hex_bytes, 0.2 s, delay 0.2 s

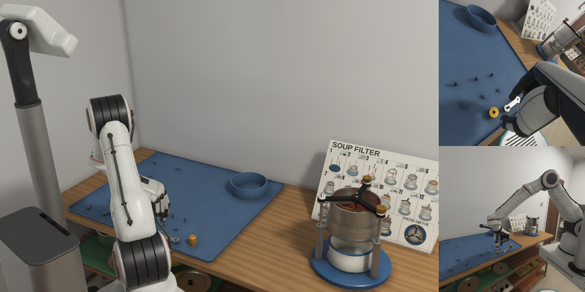R -271 955 1460, 2 100 0, 100 -2 3, 23, tips 21 35 176, 22 97 178, 9 62 106, -14 57 93, -31 56 84. Base. Camera 1036, -2 42 91, 100 4 0

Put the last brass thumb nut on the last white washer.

7FE7FD806800800800D3F800800800800800800800800800800800800800800800800800800
